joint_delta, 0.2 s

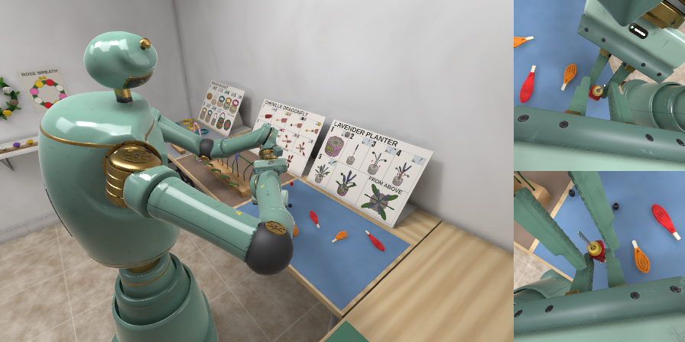R joints 81 53 -95 123 -138 53 9, 464 -113 99, 35 49 -80, 82 -57 1, 19. L joints 57 0 -45 83 101 -110 -11, 469 -104 140, -15 -60 -79, -96 26 -1, 28. Torso joints 295. Base. Camera 134 -782 688, 32 79 -51, 92 -39 -2

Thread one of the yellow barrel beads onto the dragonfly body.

R500500500500500500500482 L521522503521541480526500 B500500500
